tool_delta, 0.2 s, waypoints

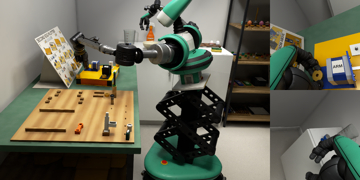R 89 325 2098, 0 100 0, -69 0 72, 26, tips 15 26 124, 24 68 125, 7 67 125, -10 40 66, -22 39 59. L -278 466 1482, 17 98 4, 24 0 -97, 15, tips 15 -30 124, 23 -62 125, 5 -60 124, -10 -42 56, -22 -42 51. Base. Camera 1378, 1 38 92, 100 -3 0

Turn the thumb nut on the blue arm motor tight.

R500501500500500500500t500500500r500500499l501500499 L501497500495500528485t503470488i498513495m500508496r500500500l501501501 B500500500
